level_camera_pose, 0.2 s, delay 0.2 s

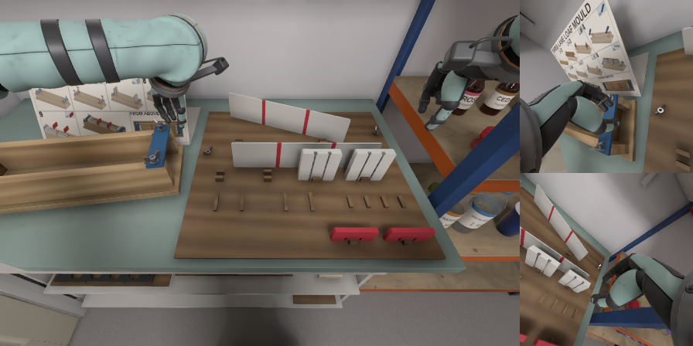R 260 218 303, 0 100 0, 18 0 98, 18, tips 13 18 105, 13 61 105, 6 36 62. L -182 312 413, 0 100 -1, 77 -1 -64, 23, tips 13 -23 104, 20 -59 105, 6 -59 105. Base. Head 0 40. Camera 469, 0 76 65, 100 0 0
R565554326500600500518500598018t500500500i500500500m500500500 L455578353500600499577499436023t500500500i500500500m500500500 B500500500 E500500

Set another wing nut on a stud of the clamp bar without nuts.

L462598363500600500589500454023t500502501i500501501m500502500
